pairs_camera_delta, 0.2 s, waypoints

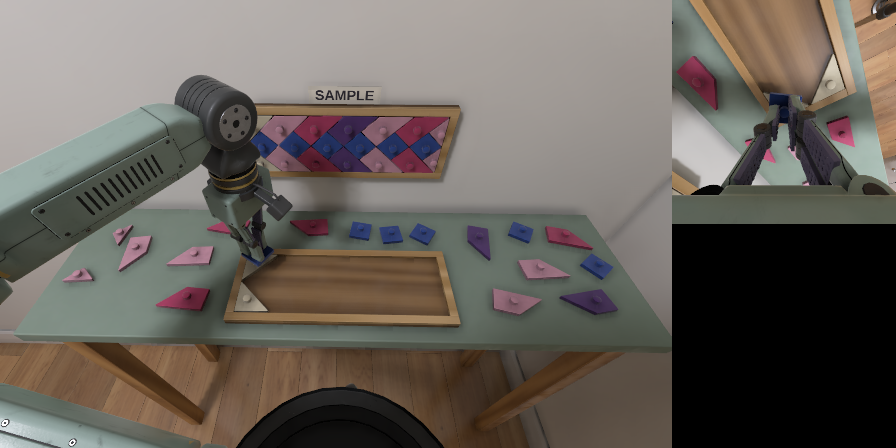R -139 35 554, -1 67 75, -50 64 -58, 11. Base. Camera 510, 0 -67 -74

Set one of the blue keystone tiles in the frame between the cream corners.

position x=+0 y=+29 z=-10 rotation rx=-0.6 ry=+5.1 rz=+5.1 grip=-10 | base forward=+0 left=+0 turn_left=+0.0
